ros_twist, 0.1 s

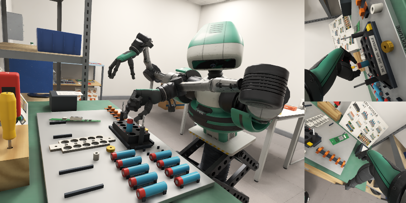R 421 -308 185, 0 0 -100, 100 0 0, 96, tips 15 -12 123, 21 106 124, 4 106 125, -13 107 122, -28 104 102. L 525 24 94, 71 50 -50, -58 81 -2, 12, tips 15 -28 124, 15 -67 125, 7 -44 68, -10 -42 60, -22 -41 55. Base. Camera 821 587 313, -54 -81 -24, -84 52 13

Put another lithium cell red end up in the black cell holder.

right_twist: {linear: {x: 0.000, y: 0.000, z: 0.000}, angular: {x: 0.00, y: 0.00, z: 0.00}}
right_gripper: {position: 0.096}
right_thumb: {thumb_x: 0.000, thumb_y: 0.000, thumb_z: 0.000}
right_index: {index_x: 0.000, index_y: 0.000, index_z: 0.000}
right_middle: {middle_x: 0.000, middle_y: 0.000, middle_z: 0.000}
right_ring: {ring_x: 0.000, ring_y: 0.000, ring_z: 0.000}
right_little: {little_x: 0.000, little_y: 0.000, little_z: 0.000}
left_twist: {linear: {x: -0.004, y: 0.054, z: 0.152}, angular: {x: -0.11, y: 0.54, z: -0.18}}
left_gripper: {position: 0.013}
left_thumb: {thumb_x: 0.000, thumb_y: 0.000, thumb_z: 0.000}
left_index: {index_x: 0.000, index_y: 0.000, index_z: 0.000}
left_middle: {middle_x: 0.000, middle_y: 0.002, middle_z: 0.012}
left_ring: {ring_x: 0.000, ring_y: -0.006, ring_z: 0.018}
left_little: {little_x: 0.000, little_y: 0.000, little_z: 0.000}
cmd_vel: {linear: {x: 0.000, y: 0.000}, angular: {z: 0.00}}
